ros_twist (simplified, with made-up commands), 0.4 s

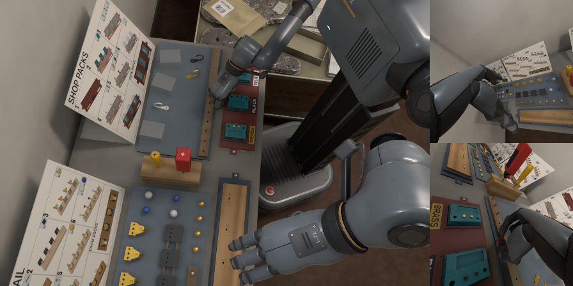R 361 -149 48, 3 3 -100, 91 41 4, 0, tips 17 36 107, 25 54 108, 6 44 68, -13 41 60. L 500 347 557, 0 0 -100, -100 0 0, 96, tips 17 13 122, 29 -106 123, 6 -107 125, -18 -107 121. Base. Camera 628 347 1097, -17 -32 -93, -94 34 6

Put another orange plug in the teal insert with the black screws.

right_twist: {linear: {x: -0.107, y: -0.054, z: 0.001}, angular: {x: 0.05, y: -0.08, z: 0.17}}
right_gripper: {position: 0.000}
right_thumb: {thumb_x: 0.000, thumb_y: 0.000, thumb_z: 0.000}
right_index: {index_x: 0.000, index_y: 0.000, index_z: 0.000}
right_middle: {middle_x: 0.000, middle_y: 0.000, middle_z: 0.000}
right_ring: {ring_x: 0.000, ring_y: 0.000, ring_z: 0.000}
left_twist: {linear: {x: 0.000, y: 0.000, z: 0.000}, angular: {x: 0.00, y: 0.00, z: 0.00}}
left_gripper: {position: 0.096}
left_thumb: {thumb_x: 0.000, thumb_y: 0.000, thumb_z: 0.000}
left_index: {index_x: 0.000, index_y: 0.000, index_z: 0.000}
left_middle: {middle_x: 0.000, middle_y: 0.000, middle_z: 0.000}
left_ring: {ring_x: 0.000, ring_y: 0.000, ring_z: 0.000}
cmd_vel: {linear: {x: 0.000, y: 0.000}, angular: {z: 0.000}}
